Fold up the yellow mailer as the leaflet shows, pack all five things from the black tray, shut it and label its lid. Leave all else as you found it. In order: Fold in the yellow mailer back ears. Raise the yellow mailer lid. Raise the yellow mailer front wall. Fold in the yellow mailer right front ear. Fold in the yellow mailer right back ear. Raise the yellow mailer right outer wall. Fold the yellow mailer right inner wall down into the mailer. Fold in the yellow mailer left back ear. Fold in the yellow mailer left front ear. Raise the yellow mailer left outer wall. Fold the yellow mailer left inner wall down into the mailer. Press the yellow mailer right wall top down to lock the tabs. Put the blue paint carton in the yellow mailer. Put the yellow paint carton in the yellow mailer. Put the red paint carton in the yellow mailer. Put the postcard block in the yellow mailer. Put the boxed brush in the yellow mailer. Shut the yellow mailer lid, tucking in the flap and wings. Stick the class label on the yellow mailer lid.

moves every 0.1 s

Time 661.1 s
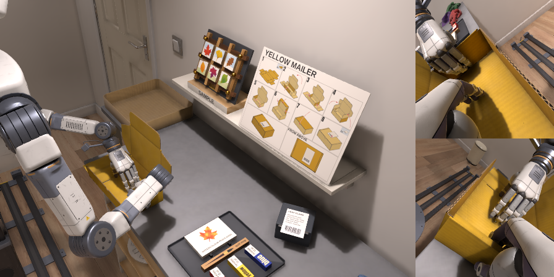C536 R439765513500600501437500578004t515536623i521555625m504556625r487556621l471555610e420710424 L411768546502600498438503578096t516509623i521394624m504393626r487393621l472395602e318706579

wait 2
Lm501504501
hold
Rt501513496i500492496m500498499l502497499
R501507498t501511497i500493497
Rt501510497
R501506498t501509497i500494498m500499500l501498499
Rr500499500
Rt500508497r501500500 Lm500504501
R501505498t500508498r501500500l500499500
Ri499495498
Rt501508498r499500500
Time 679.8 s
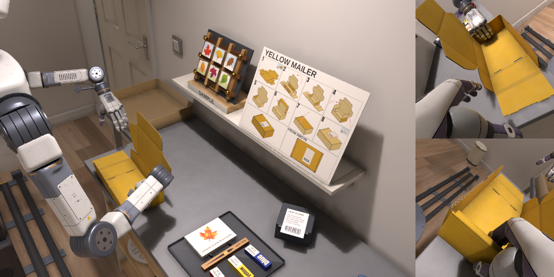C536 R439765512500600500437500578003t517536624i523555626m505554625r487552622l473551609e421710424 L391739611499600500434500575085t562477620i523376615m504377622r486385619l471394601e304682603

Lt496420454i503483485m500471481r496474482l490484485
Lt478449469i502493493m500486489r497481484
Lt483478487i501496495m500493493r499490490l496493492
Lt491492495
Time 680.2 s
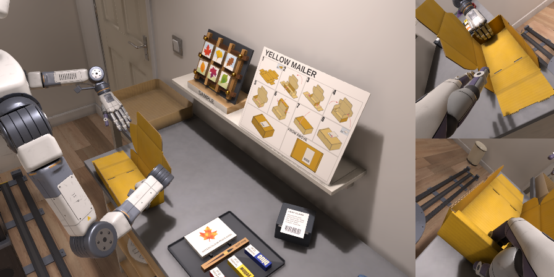C536 R439765512500600500437500578003t517536624i523555626m505554625r487552622l473551609e421710424 L391739611499600500434500575030t560399575i527358599m504349605r482357599l461381590e304682603

Lt496497499i500498497l499497497
Le503513491
Rt499527488i497484493m500493496 Lt500500501i500497497e506524483
Lt499500500l499498497e510531477
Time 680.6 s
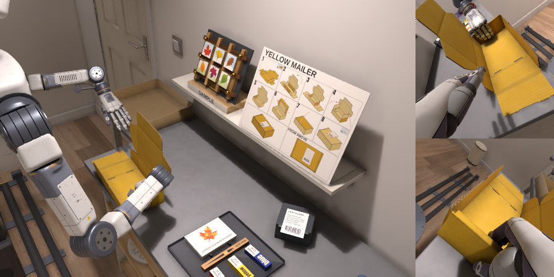C536 R439765512500600500437500578003t517536624i522555626m505554625r487552622l473551609e421710424 L391739611500600500435500576028t556396574i526358599m504347602r483355598l461379588e305687599

L500500500500500500500t500500501i500498497l499498497e513530476
Lt497499500i500498497e516528475
Lt497499500i500500499e519527474
Lt500500499e522525474
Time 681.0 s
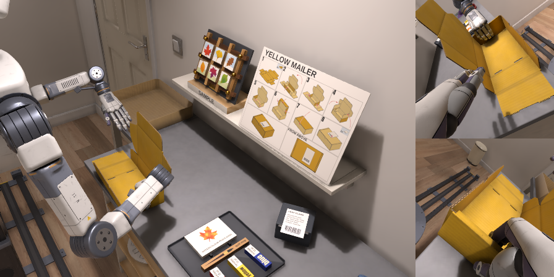C536 R439765512500600500437500578003t516536624i521555626m505554625r487552622l473551609e421710424 L391739611500600499435501576029t554396574i527356596m504347602r483355598l460379588e311698589

L500501500t501500500i500501501e524523473
Le527520473
Le529518474
Le526514478
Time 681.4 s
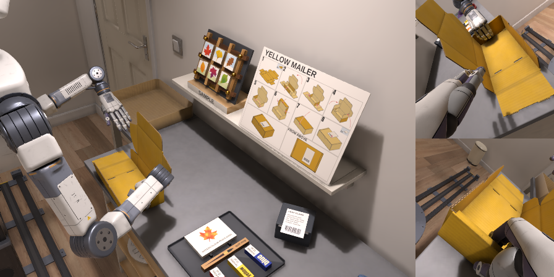C536 R439765512500600500437500578003t516536624i521555626m505554625r487552622l473551609e421710424 L391740611500600499434501575029t556396574i526357597m504347602r483355598l460379588e321706579

Lt501500500
hold
hold
hold
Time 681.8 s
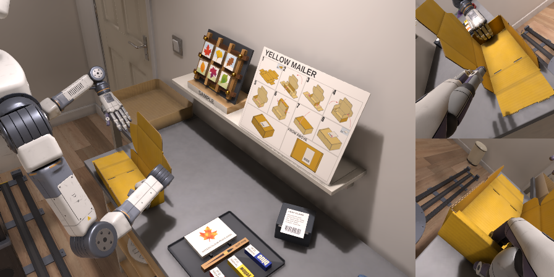C536 R439765512500600500437500578003t516536624i521555626m505554625r487552622l473551609e421710424 L391740611500600500435500576029t557396574i526357597m504347602r483355598l460379588e324708576

Lt498500500
R499500499t499526489
R495500496500498500500 Lt499500500
R490500493500496500500
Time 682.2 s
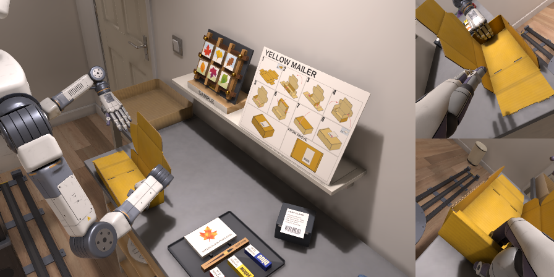C536 R438765512500600500436500577003t516536624i521555626m505554625r487552622l473551609e420710423 L391740611500600500435500576030t557397574i526357597m504347602r483355598l460379588e324708576

R487500491500495500500
R487500491500495500500 Lt498499500
Lt499499500
Lt501500500
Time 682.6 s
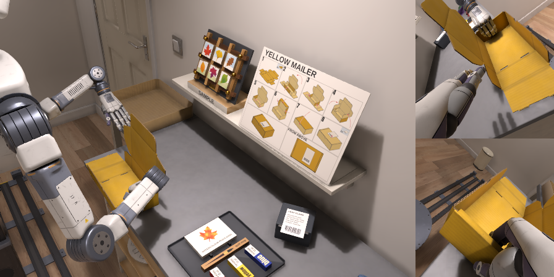C536 R434765509500600500432500573003t516536624i521555626m505554625r488551621l473551609e419709420 L391739611500600500435500576029t555396574i526357597m504347602r483355598l460379588e324708576

R500500500
Lt500501500
Lt499500500
hold
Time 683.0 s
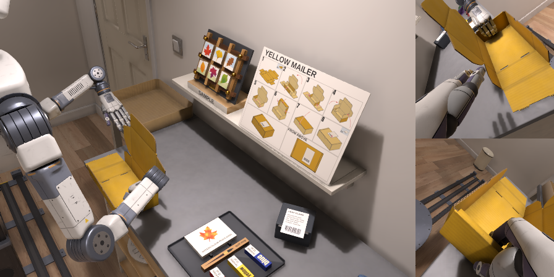C536 R434765509500600500432500573003t516536624i521555626m505554625r488551621l473551609e419709420 L391739611500600500435500576029t556396574i526357597m504347602r483355598l460379588e324708576

hold
Rt498526489
R500499499
hold
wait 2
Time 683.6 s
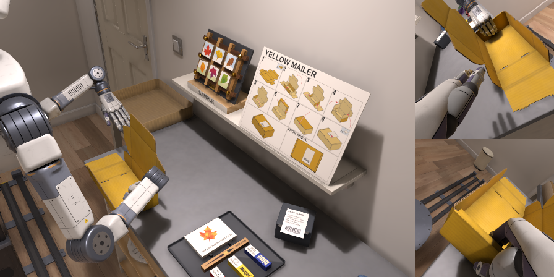C536 R434765508500600500432500573003t516536624i521555626m505554625r488551621l473551609e419709420 L391739611500600500435500576029t555396574i526357597m504347602r483355598l460379587e324708576

R499500501500496500500
R499500501500494500500
R500500501500495500500
hold
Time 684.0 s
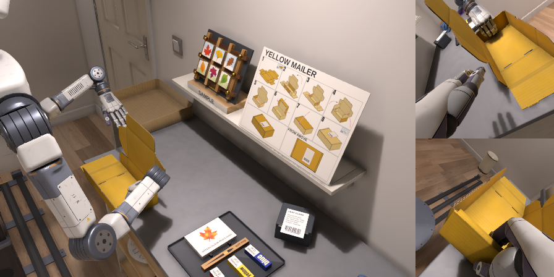C536 R434765509500600500428500569003t516536624i521555626m505554625r487551621l473551609e421709421 L391740611500600500435500576029t555396574i526357597m504347602r483355598l460379587e324708576

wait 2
Rt498514495i499491496m500497498r500499500
Rt500499500i500499500m500499500r500499500
Rt500498500i500502500m500502500r500502500l500502500
Rt500496500i500504500m500504500r500504500l500505500
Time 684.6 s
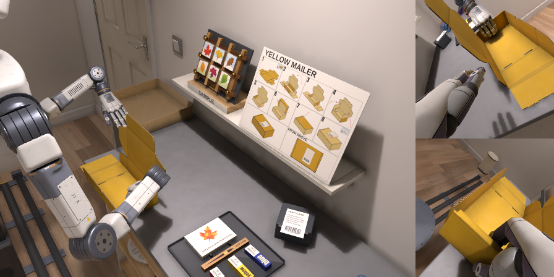C536 R434765509500600500428500569007t516533625i521556626m505554625r487551622l473551609e421709421 L391739611500600500435500576029t555396574i526357597m504347602r483355598l460378587e324708576

Rt499491500i500510500m500508500r500516500l500515500
Rt499478499i500524499m500521500r500521501l499523501
Rt499471500i500528500m500532501r500532500l498530501
Rt500475500i500527500r500526500l498528498
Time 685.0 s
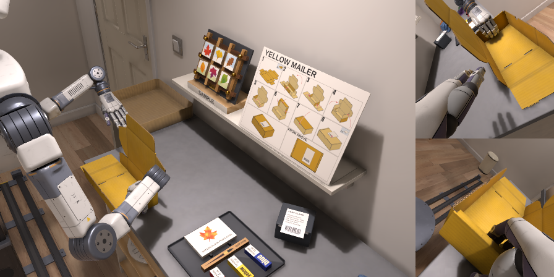C536 R434765509500600500428500569048t515514624i521579626m505576626r487575622l472576611e421709421 L391739611500600500435500576029t555396574i526357597m504347602r483355598l460378587e324708576

Rm499518500l501517497
Rm499508499r500510499l501509497 Ll500497496
Ll500498497
Rm500502500
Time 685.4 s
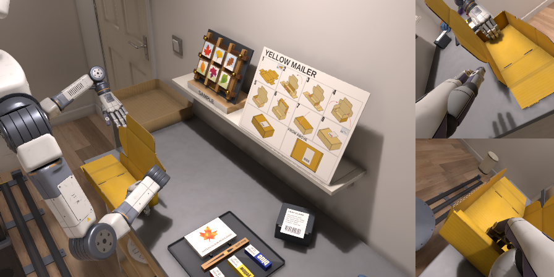C536 R434765509500600500428500569080t516499624i521594626m504593625r487594621l472594607e421709421 L391739611500600500435500576029t555396574i526357597m504347602r483355598l460378586e324708576

R500491500 L500503499500500501500
R500474500 L501507498500500503500
R499459501e506496496 L501511497500500504500e498498503
R499456501 L502512496501501505500e496497506
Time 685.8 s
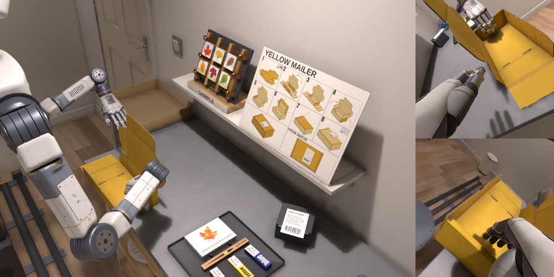C536 R433756509500600500428500569080t516499624i521594626m504595625r487595621l472595607e422708420 L392742610497600500435498576029t555396574i526357597m504347602r483355598l461378587e324708576

R495463507500502500500 L501513497501500505500e497497505
R488476517500504500500 L502512497500500505500
R480489527500507500500 L502512497500500504500
R475499533500509500500 L502513496500501505500
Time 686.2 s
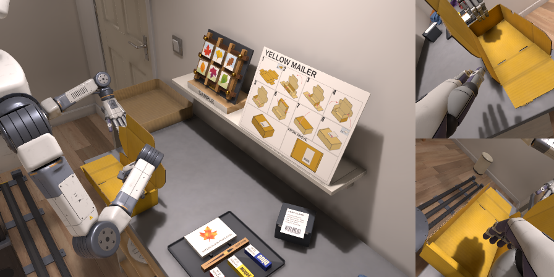C536 R429746514500600500431500573080t516499624i521594626m504595625r487595621l472595607e423709423 L392747609490599500435493576029t555396574i526357597m504347602r483355598l461378587e324707578

R475507532500509500500 L501513496500500505500
R478514528500508500500 L502512496500500504500
R485525519500505500500 L502512496500501503500
R492536509 L503512496499501503500
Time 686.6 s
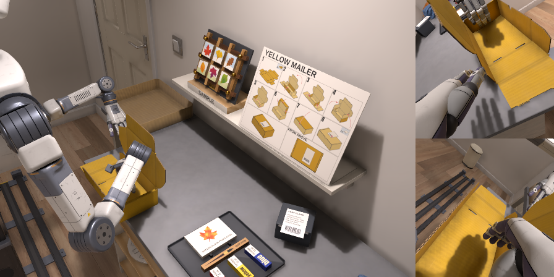C536 R421751525500600500440500580080t516499624i521594626m504595625r487595621l472595607e417713431 L392752608484599501436489576029t555396574i526357597m504347602r483355598l461378587e326707577

R498541502e487505501 L504513496498501503500
R500539499 L504512497498501502500
R500532500 L504512497498501501500
R500526500 L504512496497501500500
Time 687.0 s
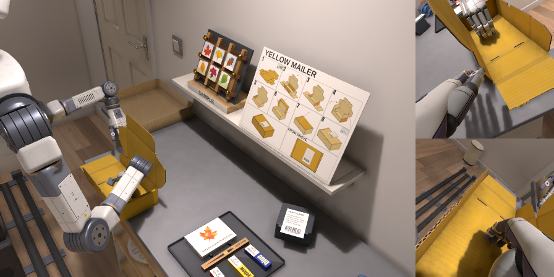C536 R420766526500600500440500580080t516499624i521594626m504595625r487595621l472595607e413714432 L394757606481598498438489577029t555396574i526357597m504347602r483355598l461378587e329707577

R500518500 L504510496497501500500
Rt499501500
R501512497i500500499
Rm499503501 L502502502l499497497
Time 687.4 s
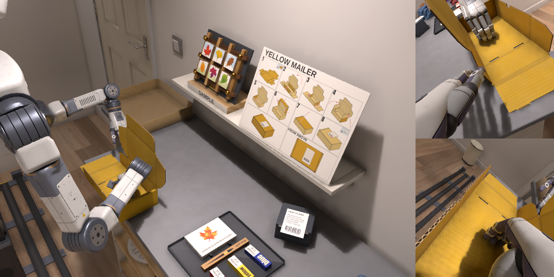C536 R420767527500600501440499580081t516498624i521594626m505592624r487595621l472595607e413714432 L394759605481598496438491578029t555396574i526357597m504347602r483355598l460378587e331707577

Rt499503500m499504501
hold
Rm499505502 Ll500501500
Rt499504501 Ll500501501
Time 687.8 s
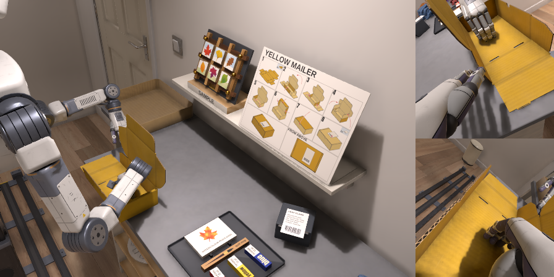C536 R420767527500600501440499580081t516498624i521595625m505592624r487595621l472595607e413715432 L394759605481598496438491578029t555396574i526357597m504347602r483355598l460376584e331707577

Rm498505502 L502500502
Rt498505501m498506502
hold
hold
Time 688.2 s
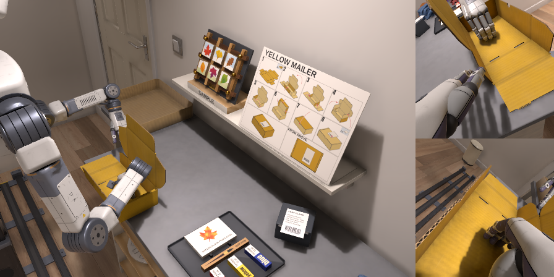C536 R420767527500600501440499580080t515498624i521595625m504593625r487595621l472595607e413715432 L395759605481598496438491578029t555396574i526357597m504347602r483355598l460377585e331707577

Rm498507503 L491502492500499502500
Rt499505501 L481502482501497505500
L475502475502495510500
Rt498505501m498508502 L477500474504494513500
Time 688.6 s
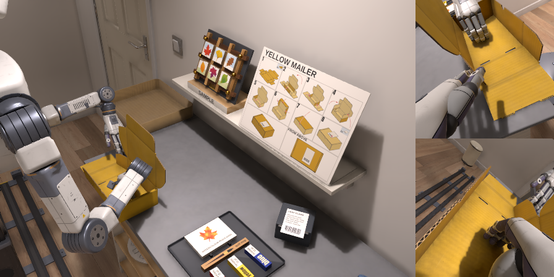C536 R420767526500600502440498580080t515499625i521595625m504593626r487595621l472595607e413715432 L387759598473596497436484575029t555396574i525356596m504347602r483355598l460377585e324710573

L481499471508492511500
Rt498505500m499509501 L485497468512490507500i502500500
L488496464514488504500e471512465
Rt498506500 L490496464514488502500e474511463
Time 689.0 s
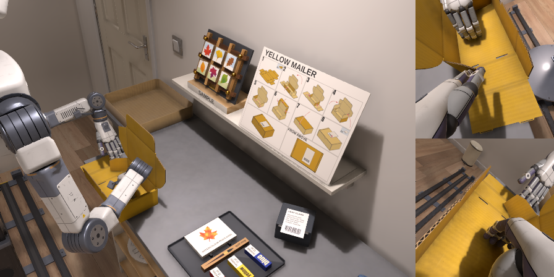C536 R420767526500600502440498580080t515499624i521595625m504593626r487595621l472595607e413714432 L380757585464593508428467561029t555396574i526357597m504347602r483355598l460377585e314714563

Rm498509500 L491498465513487501500i502500500
L493499466512486500500
Rm498509501 L497500466510485499500i502500500
Rm498509501 L501501466507484498500
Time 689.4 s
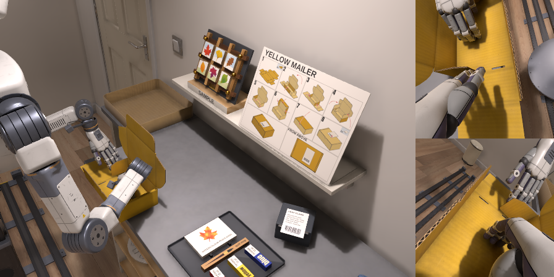C536 R420767526500600501440499580080t515499624i521595625m504594625r487595621l472595607e413715432 L377757571462591515417459539029t555396574i527357597m504347602r483355598l460377585e304717549

L506503467503482497500e489501473
L510505469500481497500e489499486
L516506472499481497500e493498496
L520506475499481497500i499499500e498499499
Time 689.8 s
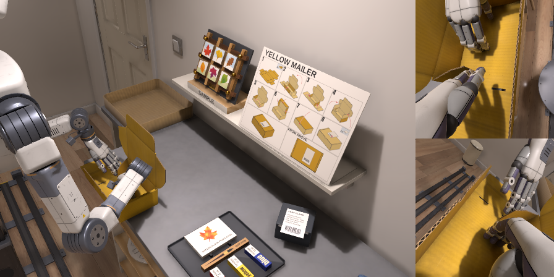C536 R420767526500600501440499580080t515500624i521595625m504594625r487595621l472595607e413714432 L381758558463593506409463515029t555396574i528357597m504347603r483355598l460377585e300716541

L523506477499481497500m501499499e504501501
L522505481499483497500e505502504
Rm499509501 L507502496499495499500i499500500m501499498e498499514
Rt499504501 L490499513500510501500i500499499
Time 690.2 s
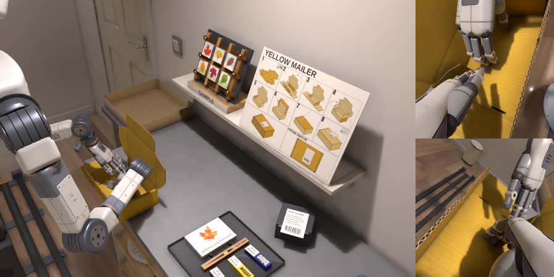C536 R420767526500600501440499580080t515500624i521595625m504594625r487595621l472595607e413715432 L386759552465594501406465502029t555396574i527356597m505347603r483355598l460377585e301717543

Rm499509501 L480497526500518503500m501498498
L480495530500520504500m500499499
L484495533500520504500i500500499
L488496535500520504500
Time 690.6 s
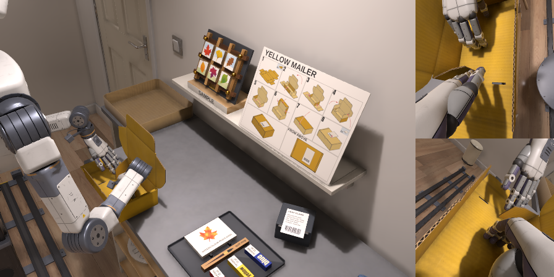C536 R420767526500600501440499580080t515500625i521595625m504594625r487595621l472595607e413715432 L378757564462592512412461527030t555396574i527356597m505347602r483355598l460377585e297713557

Rm498510501 L493498538497519503500
L498500540494518503500i500499498m499500500
Rm498510501 L503502540491516502500i500499498
L505502539490514501500i500498497
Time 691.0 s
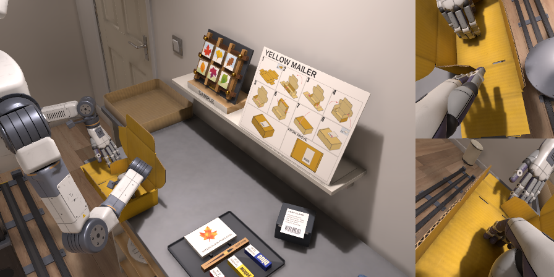C536 R420767526500600501440499580080t515500625i521595625m504594625r487595621l472595607e413715432 L377757579463592513423462550028t555396574i527359600m504346601r483355598l460377585e299708570

Rt498504500m498511501 L499501531491508499500i500498497
L490500521495502497500
L476500507500494495500e467494490
L465498496503487493500e450492477
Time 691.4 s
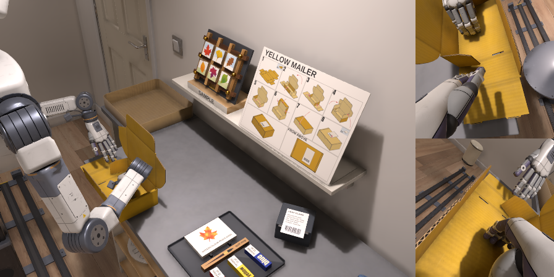C536 R420767526500600501440499580080t515500624i521595625m504594625r487595621l472595607e413714432 L371757585468594508421468552028t555396574i526359600m504346601r483355598l460377585e296705574

L458498488505484492500e440488468
L457498485506483492500e438484462
L458502478504482493500e442482453
L460506472501482493500e448480444
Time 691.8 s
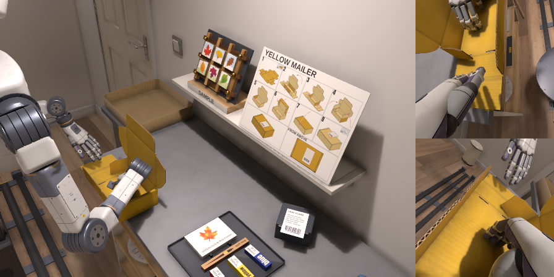C536 R420767526500600501440499580080t515499624i521595625m504594625r487595621l472595607e413714432 L355756578477597507408475529028t555396574i526359600m504346601r483355598l460377585e272699559

L459510466499482492500
Rm498511501 L459511463499482492500
L460511460499482493500
Rt498503501 L464510459499483494500e475465429
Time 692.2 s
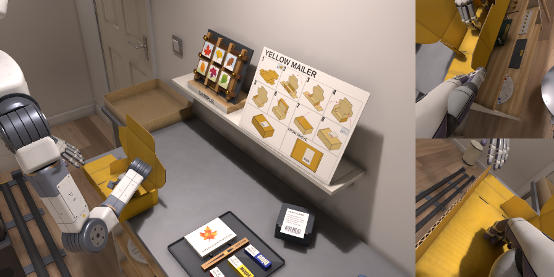C536 R420767526500600502440499580080t515500624i521595625m504594625r487595621l472595607e413714432 L339760562487599501401486506028t555396574i526359600m504346601r483355598l460377585e254688533

L474508458499485495500e487469432
Rm498511501 L488506457499487496500
L510504459500491498500e510492451
L529502464500494499500e516507469
